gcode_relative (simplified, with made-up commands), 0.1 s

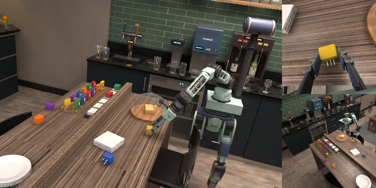R 655 -434 36, 8 -57 -82, -99 -12 -1, 47. Base. Camera 2054 -271 842, -91 -17 -39, -23 97 12

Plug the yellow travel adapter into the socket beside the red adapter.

G91 G1 X0.0 Y0.0 Z4.5 A-0.1 B0.3 C0.3 S37.6
